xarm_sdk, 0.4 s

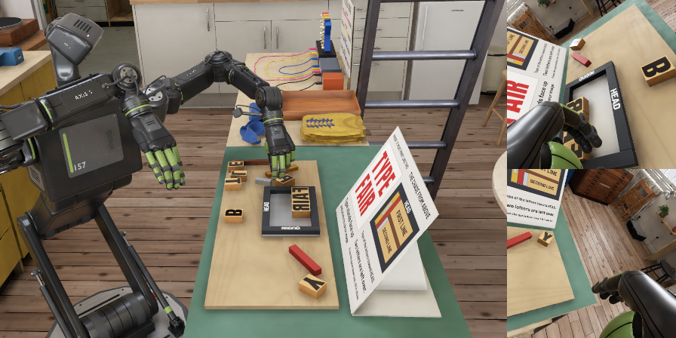R 424 30 264, 0 0 -100, 100 0 0, 96, tips 15 -12 123, 21 106 124, 4 106 125, -13 107 122, -28 104 102. L 356 431 85, 0 0 -100, -90 43 0, 22, tips 15 -28 124, 24 -65 125, 7 -66 125, -10 -40 66, -21 -39 59. Base. Camera 1362 -490 828, -68 56 -47, 65 76 -3
right.set_servo_cartesian([424.1, 29.6, 264.3, -179.9, 0.0, 90.0])
right.set_gripper_position(850)
right.move_thumb(14.9, -12.1, 123.1)
right.move_index(21.1, 105.7, 124.2)
right.move_middle(4.0, 106.3, 125.3)
right.move_ring(-12.5, 106.7, 121.6)
right.move_little(-28.1, 104.4, 102.2)
left.set_servo_cartesian([355.7, 431.1, 85.4, 180.0, 0.2, -115.4])
left.set_gripper_position(196)
left.move_thumb(15.2, -28.3, 123.9)
left.move_index(23.5, -65.0, 124.9)
left.move_middle(6.7, -65.9, 124.6)
left.move_ring(-9.8, -40.2, 66.0)
left.move_little(-21.4, -39.0, 59.1)
base.move(0.0, 0.0, 0.0)

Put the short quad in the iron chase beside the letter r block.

right.set_servo_cartesian([423.8, 29.6, 264.5, -179.9, 0.1, 90.0])
right.move_thumb(14.9, -12.0, 123.1)
left.set_servo_cartesian([295.5, 445.5, 75.7, 180.3, -0.5, -147.9])
left.set_gripper_position(203)
left.move_thumb(14.7, -27.4, 124.2)
left.move_index(23.3, -65.3, 125.4)
left.move_middle(6.5, -66.3, 125.1)
left.move_ring(-9.8, -40.2, 65.8)
left.move_little(-21.3, -39.0, 59.1)
